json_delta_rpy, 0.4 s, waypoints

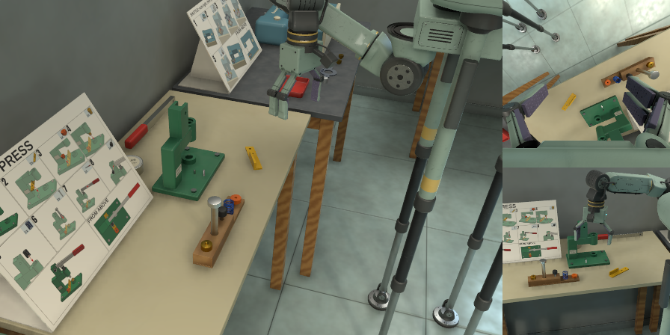R 450 327 262, -4 8 -100, 46 89 5, 119. Base. Camera 299 1324 788, 20 -80 -57, -96 -27 4

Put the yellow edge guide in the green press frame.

{"arm": {"position": {"x": 46.3, "y": -51.7, "z": -68.8}, "rotation": {"roll": 5.1, "pitch": 11.1, "yaw": -10.2}, "grip": 0.55}, "base": {"forward": 0.0, "left": -0.2, "turn_left": 0.0}}
